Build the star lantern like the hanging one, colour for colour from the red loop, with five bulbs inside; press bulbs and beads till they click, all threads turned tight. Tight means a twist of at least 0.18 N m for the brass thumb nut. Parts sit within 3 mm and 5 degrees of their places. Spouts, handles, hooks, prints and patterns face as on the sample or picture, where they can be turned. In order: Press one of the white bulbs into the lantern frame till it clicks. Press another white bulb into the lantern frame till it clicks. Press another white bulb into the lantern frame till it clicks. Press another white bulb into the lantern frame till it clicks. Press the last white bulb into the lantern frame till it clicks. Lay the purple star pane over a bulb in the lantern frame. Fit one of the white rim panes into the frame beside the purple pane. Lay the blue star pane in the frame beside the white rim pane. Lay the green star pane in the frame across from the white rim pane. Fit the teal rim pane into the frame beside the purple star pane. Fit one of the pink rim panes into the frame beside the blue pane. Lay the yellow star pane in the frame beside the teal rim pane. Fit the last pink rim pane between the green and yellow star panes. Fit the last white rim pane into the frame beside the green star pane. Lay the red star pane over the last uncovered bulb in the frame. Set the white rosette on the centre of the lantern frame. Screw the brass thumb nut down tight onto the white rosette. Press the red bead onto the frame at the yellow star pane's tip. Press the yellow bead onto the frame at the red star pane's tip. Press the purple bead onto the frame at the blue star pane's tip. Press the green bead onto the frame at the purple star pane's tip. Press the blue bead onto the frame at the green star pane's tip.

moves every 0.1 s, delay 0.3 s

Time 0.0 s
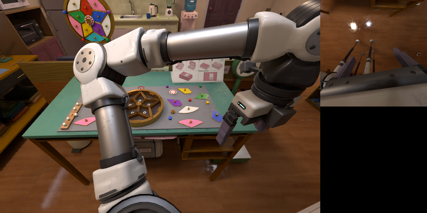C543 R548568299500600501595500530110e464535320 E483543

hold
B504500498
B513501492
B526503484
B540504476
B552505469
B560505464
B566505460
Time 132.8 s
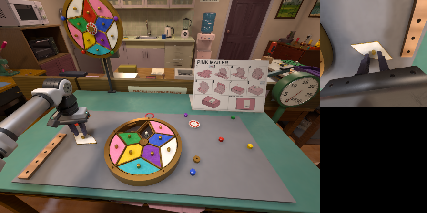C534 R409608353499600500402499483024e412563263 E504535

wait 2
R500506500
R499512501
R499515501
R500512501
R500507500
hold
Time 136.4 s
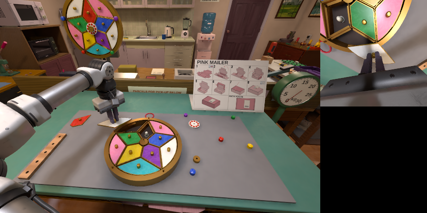C534 R449595361499600500438499422011e420549275 E504535

R529509505500491500500e502515518
R517512503e500514512
R507510501500498500500
R501507500
hold
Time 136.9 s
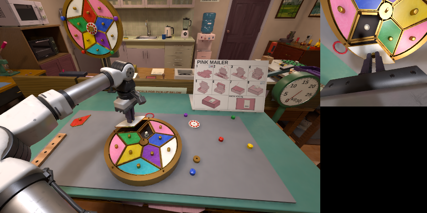C535 R466598364499600500458500409011e423549283 E504535

hold
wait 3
R499505500
R499510500500499500500
R499512500
R500510500
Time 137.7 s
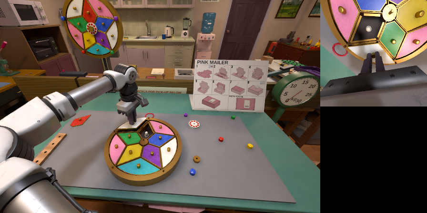C535 R466600364499600500459500409011e423551285 E504535

R500508500
R500507500
hold
R500502500
hold
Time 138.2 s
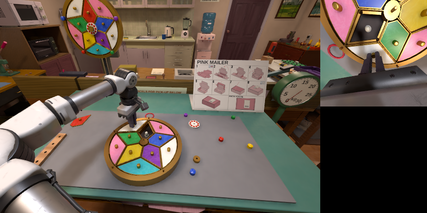C535 R466605364499600500460500408011e422553285 E504535

hold
R500502500500500500513
hold
hold
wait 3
R500496500
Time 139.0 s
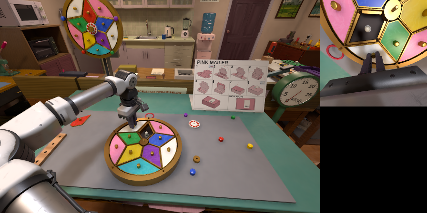C534 R466606364499600500460500408019e422553285 E504535

R500489501
R493480502500501500500
R483473505500503500500
R468476509500505500500
R455487513500507500500
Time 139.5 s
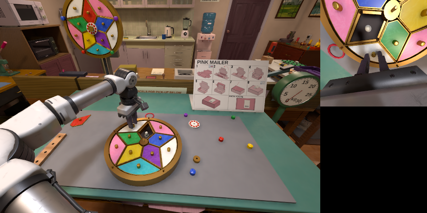C535 R466604364499600500460500408024e423552285 E504535

R446497515500509500500
R443501515500510500500
R443501515500510500500
R443501515501509500500
R443501516501509501500
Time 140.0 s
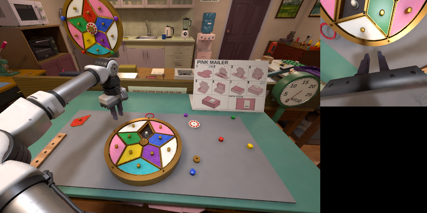C535 R446596370499600500450500414024e422551283 E504535

R443500516500509501500
R443501516500510501500
R443502516500510501500
R447505515501509501500
R454508514501508501500
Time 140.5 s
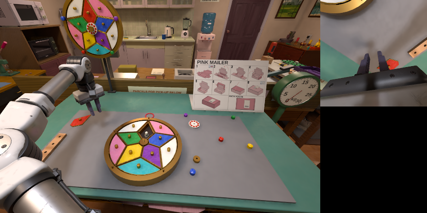C534 R420596376500600500438500422024e423555287 E504535

R460512512500507501500
R470519509500506501500
R479525507500505501500
R489523504
R496516502
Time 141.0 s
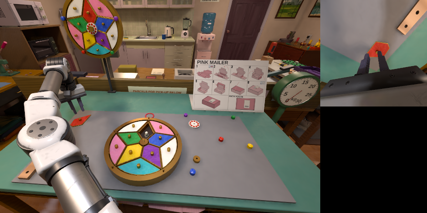C534 R393599383500600500426500433024e432560303 E504535

R499508500
R500504500
hold
hold
hold
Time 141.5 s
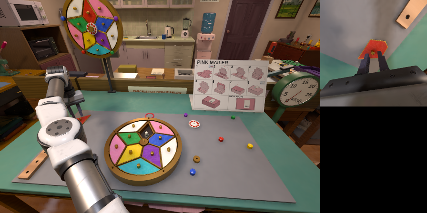C534 R389608385499600500424500435024e436565308 E504535

R501506501
R502512502
R501514502
R500511501
R500507500
hold
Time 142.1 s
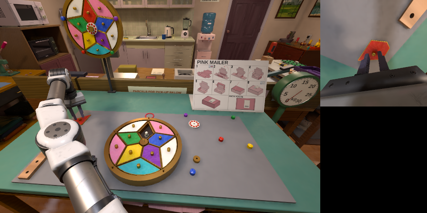C535 R390611385499600500424500435024e435566307 E504535

R500501500
R501500500500500500476
hold
R500500500
hold
hold
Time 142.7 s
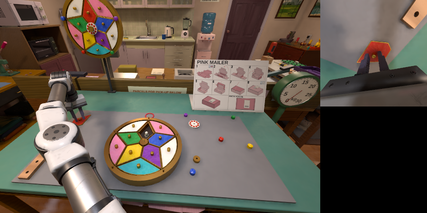C535 R390613385499600500424500435024e433567306 E504535

hold
hold
hold
R500492500
R501483500
R508468498
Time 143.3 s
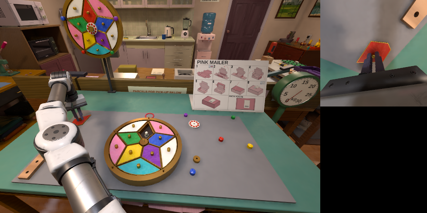C535 R390613385499600500424500435009e433567306 E504535

R517460495500499500500
R530463491500496500500
R541474488500494499500
R550486485500492499500
R555493483500491499500
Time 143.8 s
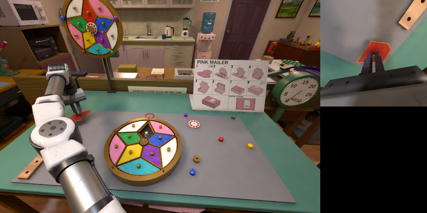C535 R393603384499600500424499435009e433562305 E504535

R559497482500490499500
R560499483500489499500
R559500483500489499500
R559500483499490499500e496497489
R559500483499490499500
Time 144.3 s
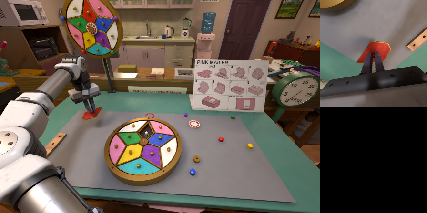C534 R415595378498600501432500427009e423555288 E504535

R559500483500490499500
R559500483500489499500
R559499483500489499500
R559500484499490499500
R557500484500490500500
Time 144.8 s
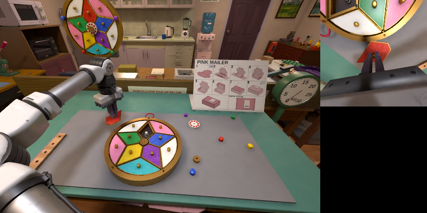C535 R447595369498600501448500415009e422552282 E504535

R550503486500492500500
R541507488500494499500
R525511493
R511512497
R503509500
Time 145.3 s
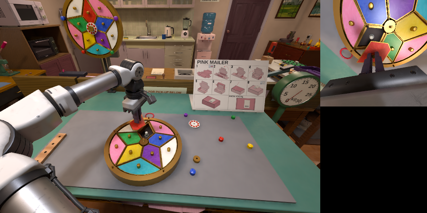C534 R475596360498600501463500407009e425546285 E504535

R500505500
hold
hold
hold
R500505500500499500500
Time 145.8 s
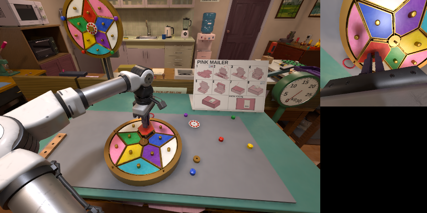C535 R482600359499600500466500406009e426547287 E504535

R500509500
R500511500
R500510500
R500508500
R500507500
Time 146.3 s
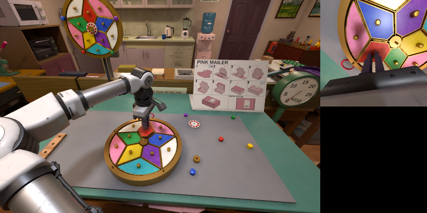C535 R482603359499600500467500406009e426547287 E504535

hold
hold
R500502500500500500515
hold
hold
hold
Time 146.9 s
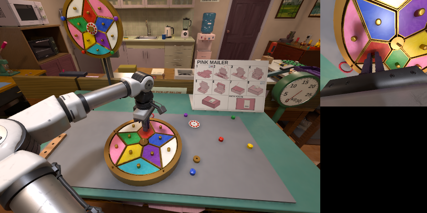C534 R482606359499600500467500406009e425549287 E504535

R500498500
R500493500
R501486501
R510479504e506498509
R522475507500500500540e510505520
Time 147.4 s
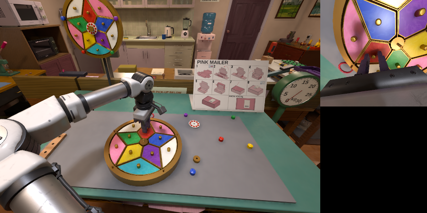C535 R482606358499600500467500406024e425549287 E504535

R538483512500500500540e518505531
R548493515500500500540e527500536
R553499517500500500540e533497538
R554500517500500500540
R554500517500500500529
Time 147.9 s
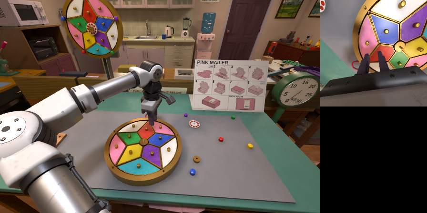C534 R493597362499600501467500406024e430549294 E504535

R554501517
R554502517
R553504517
R550510516
R544517514
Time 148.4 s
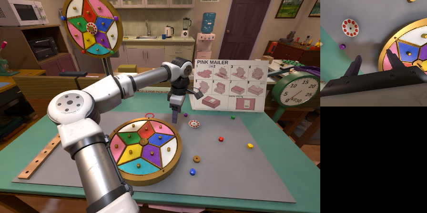C535 R517597370499600500467500406072e448547312 E504535

R531524510
R518526506
R507521502
R502514500
R500507500
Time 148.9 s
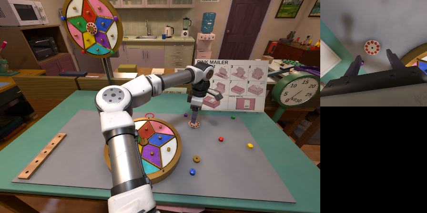C535 R541604377499600500467500406072e467550324 E504535

hold
R500501500
hold
hold
hold
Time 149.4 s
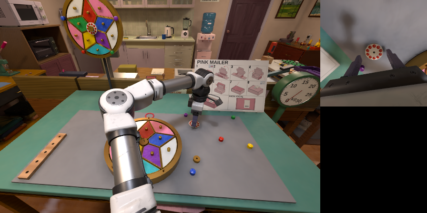C535 R542610378499600501467500406072e468553326 E504535

R500506499
R500512499
R500515499
R500512500
R500507500
R500503500
hold
